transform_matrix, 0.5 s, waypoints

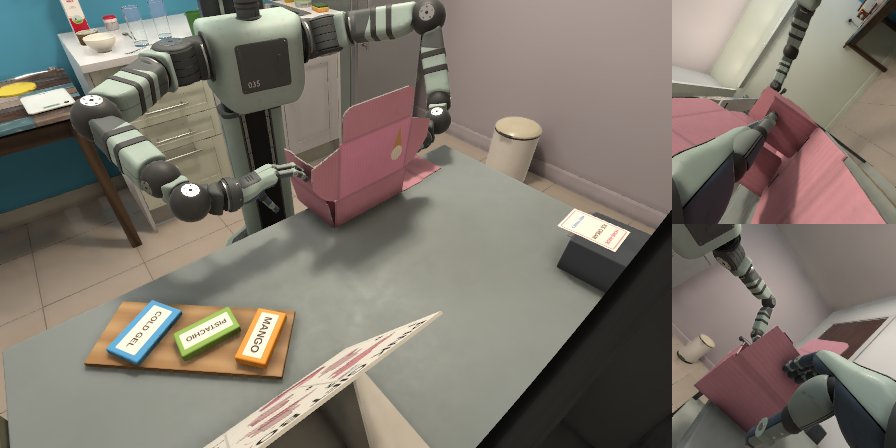R 524 -118 915, -6 68 -73, -5 73 69, 78, tips 13 -6 105, 17 84 105, 3 85 105, -10 85 102. L 464 180 825, 13 -53 -84, -17 82 -54, 25, tips 46 -88 62, 22 -121 81, 4 -129 85, -14 -122 81. Base. Camera 1152 -326 1379, -68 35 -65, 47 88 -3
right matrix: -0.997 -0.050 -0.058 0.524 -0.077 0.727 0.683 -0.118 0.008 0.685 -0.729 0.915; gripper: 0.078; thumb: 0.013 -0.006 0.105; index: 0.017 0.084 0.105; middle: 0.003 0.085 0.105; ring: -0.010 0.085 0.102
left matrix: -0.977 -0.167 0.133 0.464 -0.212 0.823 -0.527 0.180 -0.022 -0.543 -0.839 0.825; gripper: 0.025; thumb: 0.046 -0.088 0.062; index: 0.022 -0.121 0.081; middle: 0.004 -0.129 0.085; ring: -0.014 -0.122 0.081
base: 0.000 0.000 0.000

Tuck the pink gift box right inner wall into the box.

right matrix: -0.997 -0.051 -0.060 0.515 -0.079 0.720 0.690 -0.051 0.008 0.693 -0.721 0.907; gripper: 0.046; thumb: 0.013 0.017 0.106; index: 0.017 0.071 0.107; middle: 0.004 0.076 0.105; ring: -0.010 0.078 0.102
left matrix: -0.977 -0.185 0.110 0.458 -0.215 0.852 -0.477 0.184 -0.005 -0.489 -0.872 0.802; gripper: 0.009; thumb: 0.046 -0.087 0.063; index: 0.031 -0.103 0.095; middle: 0.004 -0.129 0.086; ring: -0.020 -0.110 0.093
base: 0.000 0.000 -0.001
